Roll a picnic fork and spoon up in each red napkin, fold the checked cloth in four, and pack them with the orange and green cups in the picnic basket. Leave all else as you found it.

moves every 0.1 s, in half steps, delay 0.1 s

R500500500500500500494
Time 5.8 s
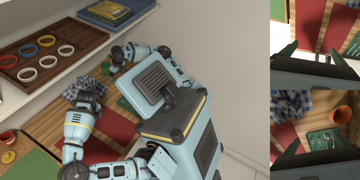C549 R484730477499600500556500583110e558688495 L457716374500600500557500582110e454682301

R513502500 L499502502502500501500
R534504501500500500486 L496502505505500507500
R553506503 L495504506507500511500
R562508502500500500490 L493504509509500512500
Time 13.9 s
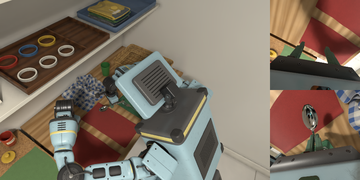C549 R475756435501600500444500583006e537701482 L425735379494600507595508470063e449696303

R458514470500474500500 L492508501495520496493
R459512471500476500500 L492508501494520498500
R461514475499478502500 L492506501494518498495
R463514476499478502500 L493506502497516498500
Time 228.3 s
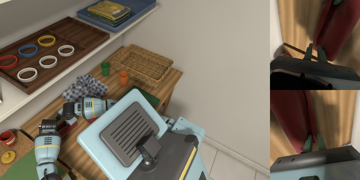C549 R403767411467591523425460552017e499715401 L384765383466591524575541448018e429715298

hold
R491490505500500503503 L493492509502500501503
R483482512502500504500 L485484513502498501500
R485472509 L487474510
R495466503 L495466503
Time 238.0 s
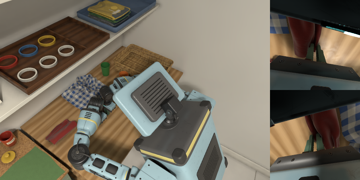C549 R468770432497600502418497557010e539716464 L456770410497600502582504443010e449718332

R496506505500500500495 L495506503
R495506503 L492506504
R495506503
L496506502
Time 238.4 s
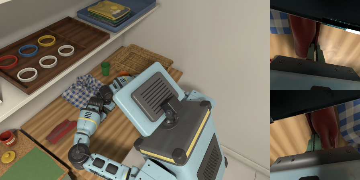C549 R467770432497600502418496556001e539716464 L455770410497600503582504443007e450718333

hold
L497508500
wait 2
R504498498500500497500 L502502497498500499500
R511492493 L507496491497498498500
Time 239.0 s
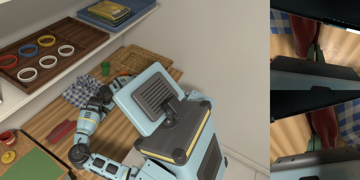C549 R467770432497600502418496556001e539716464 L454770410497600503582504443007e450718333

R514488488498500499500 L513490487497498498500
R517484485497500498500 L517486485497500498500
R519486482 L518486484497500498500
R520490480500502497500 L518490481
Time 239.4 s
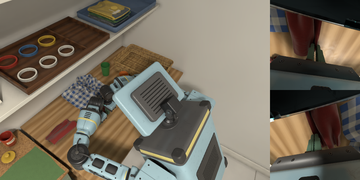C549 R470768430499600501417498556001e539715465 L457768408498600501582502443007e449717332

R523494477 L520492478
R524494476 L524494476500500497500
R525494474498500499500 L524494476
R525492474 L524494476498500499500
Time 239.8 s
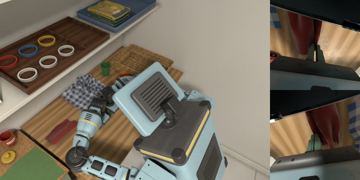C549 R475766425500600501418499557001e540714466 L461766403500600500583500444007e448717328

R525492474e503490502 L523492474
R524492476 L521490476498500499500
R524490478 L520490480
R522490482 L522490482
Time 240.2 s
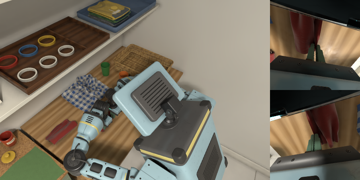C549 R480764420500600500418500557001e541713467 L466764398500600499583500444007e447716325

R519488482 L519488482
R519488482 L518488484
R517490485 L514490485e498488493
R513492490 L511492489
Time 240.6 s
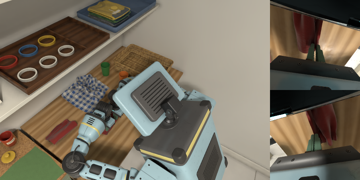C549 R485762415500600500418500557001e542712467 L471762394500600499583499444007e446716323

R508494493 L508496493
hold
hold
hold
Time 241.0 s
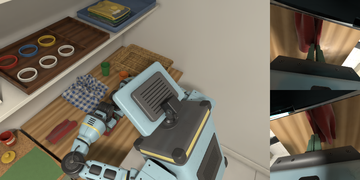C549 R487760414500600500418500557001e542712468 L473761392500600499583499444007e446714322

hold
R495496506500498500510
R489490511500498500524
R485490516
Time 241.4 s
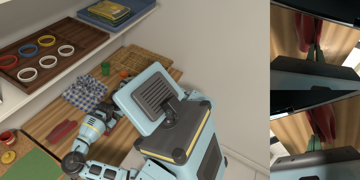C549 R486760414500600500418500557004e542712468 L472761393500600499583499444007e446714322

R484496518500500500514
R480504522
R479512524
R485518516
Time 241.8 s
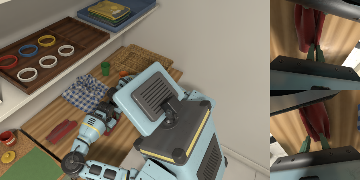C549 R483759418500600500418500557032e542711467 L472761393500600499583499444007e446714322

R493520505
R497524500
R500528500500500500503e500506500
R500528500500500500503
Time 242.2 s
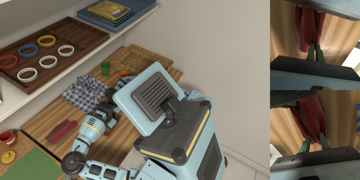C549 R480764420500600500418500557032e542714467 L472761393500600499583499444007e446714322

R500524500
R501516498500500500497
hold
hold
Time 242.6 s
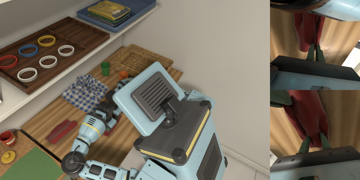C549 R480769420500600500418500557033e542715467 L472761393500600499583499444007e446714322

hold
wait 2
R500500500500500500495
hold
hold
